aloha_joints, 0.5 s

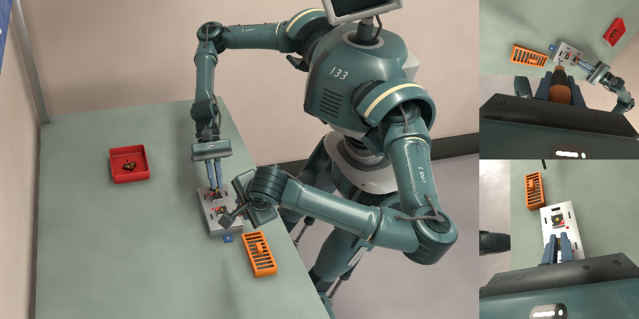R joints 76 42 -102 110 -87 32 -27, 404 -8 88, 4 70 -71, 100 -6 0, 8. L joints 70 69 -64 108 -65 80 48, 417 232 227, -3 -57 -82, 21 -81 55, 29. Torso joints 409. Base. Camera 726 953 1000, -29 -72 -63, -94 34 4
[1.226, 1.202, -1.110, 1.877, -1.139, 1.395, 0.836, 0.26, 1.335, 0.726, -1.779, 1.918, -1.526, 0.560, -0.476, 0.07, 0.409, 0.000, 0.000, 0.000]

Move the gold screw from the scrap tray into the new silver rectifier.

[1.226, 1.202, -1.110, 1.876, -1.138, 1.395, 0.836, 0.00, 1.321, 0.719, -1.784, 1.909, -1.539, 0.549, -0.477, 0.06, 0.409, 0.000, 0.000, 0.000]
